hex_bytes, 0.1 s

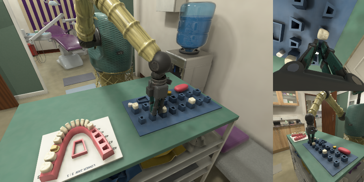R 86 416 488, 0 100 0, 38 0 -93, 12. Base. Camera 478, -1 54 84, 100 2 0

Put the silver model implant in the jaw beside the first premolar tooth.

7FD7FB7C8800800800EF2800800800
